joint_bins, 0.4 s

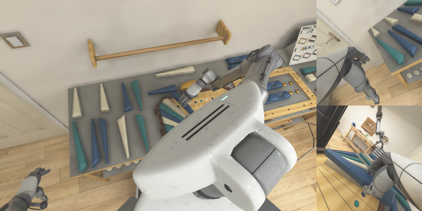R joints 12 83 -78 85 -5 58 23, 325 -435 906, 9 40 -91, 4 91 41, 31, tips 14 25 134, 25 72 135, 7 73 135, -11 73 131. L joints 29 88 -79 118 9 -18 70, 481 397 974, 0 0 -100, -91 42 0, 104, tips 9 10 133, 25 -112 135, 6 -113 135, -11 -113 131. Torso joints 912. Base. Camera 108 93 1839, 31 -37 -88, -71 -70 4

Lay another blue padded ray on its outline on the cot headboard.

128 128 128 129 128 127 128 41 128 128 129 128 128 128 128 128 128 128 128 128 128 128 128 128 128 128 128 255 128 128 128 128 128 128 128 128 128 128 128 128 128 128 128 128
